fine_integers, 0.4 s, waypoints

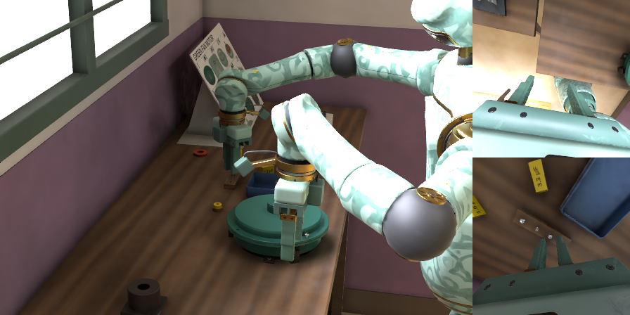R 625 -313 43, 0 0 -100, -70 71 0, 20. L 384 328 191, 1 1 -100, -4 -100 -2, 66. Base. Camera 240 1477 801, 19 -91 -37, -98 -21 1
62504,-31322,4327,-11936,29036,29,1987,38377,32797,19053,-31259,602,-206,6581,0,0,0

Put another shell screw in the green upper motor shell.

62555,-31365,2736,-11909,29011,6,1988,38354,32766,19093,-31256,601,-211,6581,-5,-8,1
